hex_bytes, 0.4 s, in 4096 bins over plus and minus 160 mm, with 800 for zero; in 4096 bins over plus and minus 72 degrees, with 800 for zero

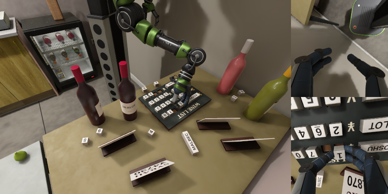R 177 518 457, 8 99 -12, 81 0 58, 20, tips 0 -18 145, 12 18 146, -12 19 146. L 53 345 1116, 30 95 -13, -87 32 38, 36, tips 0 27 145, 12 -26 146, -12 -26 146. Base. Camera 1389, 0 72 70, 100 1 0

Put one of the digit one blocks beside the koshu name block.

8077F582380480181CF5A800800800800800800800800800800800800800800800B73800800800800800800800800800800800800
